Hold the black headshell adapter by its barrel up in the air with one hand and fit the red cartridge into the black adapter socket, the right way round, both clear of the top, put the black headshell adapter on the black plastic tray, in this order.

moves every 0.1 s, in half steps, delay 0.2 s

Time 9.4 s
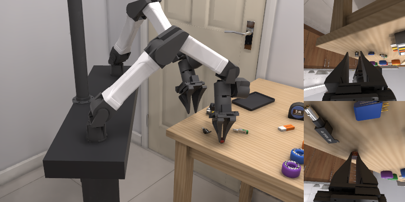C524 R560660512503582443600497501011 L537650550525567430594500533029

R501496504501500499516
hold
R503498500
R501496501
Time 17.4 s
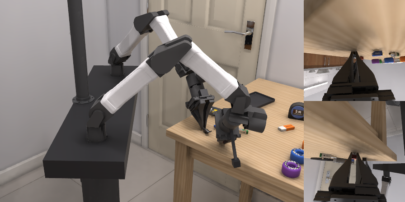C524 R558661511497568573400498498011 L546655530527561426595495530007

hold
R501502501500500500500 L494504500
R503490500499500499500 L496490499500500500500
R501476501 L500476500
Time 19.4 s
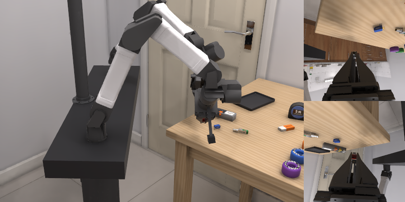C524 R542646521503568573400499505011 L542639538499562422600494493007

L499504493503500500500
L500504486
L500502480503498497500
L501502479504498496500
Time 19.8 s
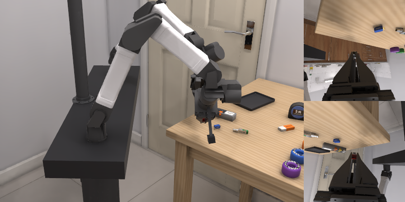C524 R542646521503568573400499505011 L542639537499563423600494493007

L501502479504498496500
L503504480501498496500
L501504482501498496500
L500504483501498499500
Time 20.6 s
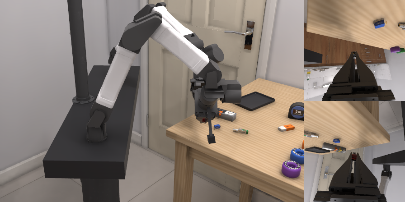C524 R542646521503568573400499505011 L542640531503565424599490495007

L500508494
L501506493
R499496501501500499500 L500506492500500500500
L497506492
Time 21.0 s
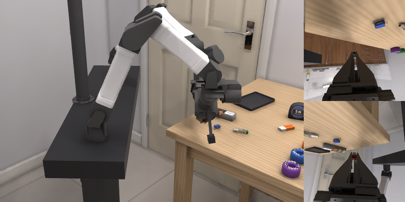C524 R542646521503569573400499505011 L543640530503565424599490495007

L497506492
hold
hold
hold
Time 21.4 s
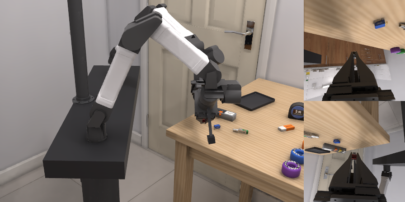C524 R542646521503569573400499505011 L543641529503565424599490495007

R501496504 L497504492
R503496503501500499500 L497504492497502500500
R501494507 L499502490
R501492507504500499500 L500502489
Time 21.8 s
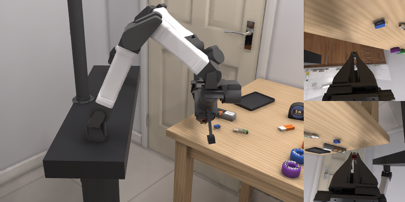C524 R543646521503569572400499505011 L543641529503565424599490495007

hold
hold
R501492510
hold
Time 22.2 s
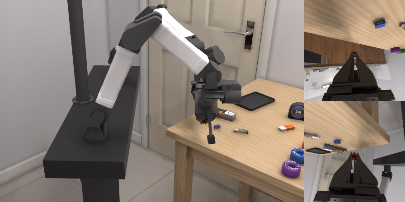C524 R543646521503569572400499506011 L543641529503565424599490495007

R501490513507498499500 L497496489496502499500
R498482527513496499500 L493480467486508494500
R494474545523494500500 L487462442475514489500
R490468564530492502500 L483440421468518484500
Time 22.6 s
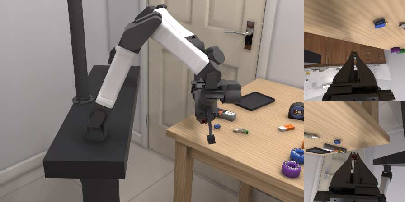C524 R543646521503569572400499505011 L543640528503565424599490495007

R486458582538488502500 L476416400458524480500
R481450600545486503500 L468390380448530476500
R477444613552484504500 L459372363441536472500
R474444613552484504500 L455370361441536472500
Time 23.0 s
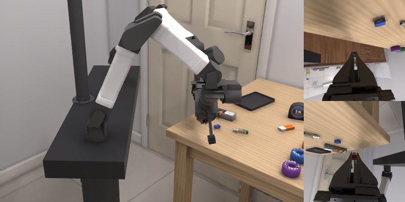C524 R543646521503568573400499505011 L543640527503562422599488495007

L455370364442536473500
hold
R473448612551484506500
hold
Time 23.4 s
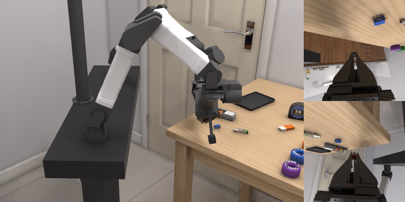C524 R543645522503567574400500505011 L543640526503562422599488494007

hold
hold
hold
hold
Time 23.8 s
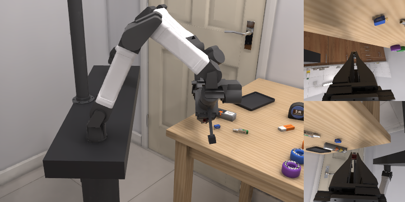C524 R543645522503567574400500505011 L543639526503562422599488494007

R473446612
hold
L458370367441536474500
L462370368442536479500
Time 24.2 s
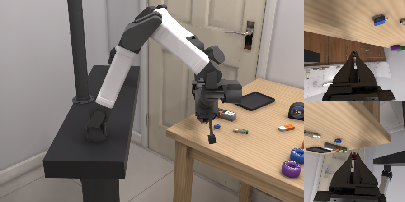C524 R543645522503567574400500505011 L543639526503562422599488494007

L464370370442536481500
hold
L462364368439536473500
L458356367438536463500
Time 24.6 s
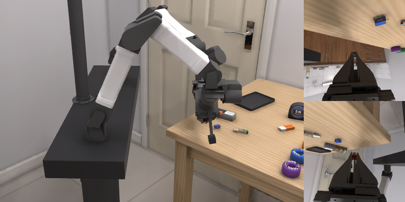C524 R543645522503567574400500505011 L543640526501563422599491494007

L454354365437534459500
L452352367437534459500
hold
L452354367438536469500
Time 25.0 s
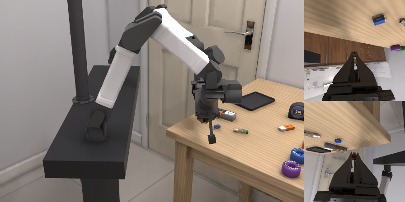C524 R543645522503567574400500505011 L543639526505562422599485495007

L455358367439536473500
L458364370442538479500
L461368370442538481500
R476446612
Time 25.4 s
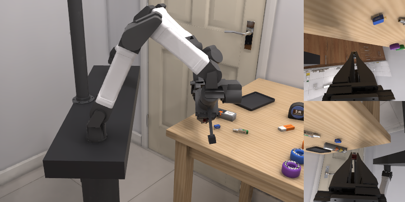C524 R543645522503567574400499505011 L543639526505563422599485495007

hold
hold
R477450605548486503500 L465378377444532477500
R480454596544486504500 L471390388449530480500
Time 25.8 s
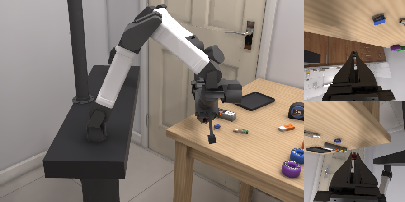C524 R543645522503567574400499505011 L543639526504563422599487494007

R483462579537488503500 L479414408458524486500
R490472561527492502500 L488440433468518490500
R493480541518496501500 L496466459480512494500
R496486521510498499500 L501490484490506499500
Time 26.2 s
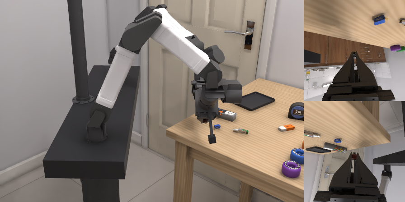C524 R543645521503568573400499505011 L543640527504563423599488495007

R500496503501500499500 L503512508501498504500
R504502487494502500500 L504532530510494510500
R504504484493502499500 L501534533511494509500
R504502487 L501534530511494509500
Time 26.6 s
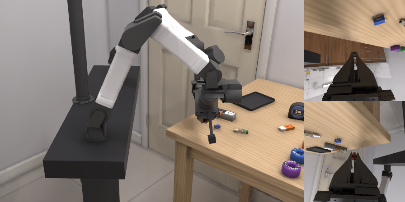C524 R543646520504569573400499506011 L544640528504564423599489496007

hold
R504502490494502500500
hold
hold
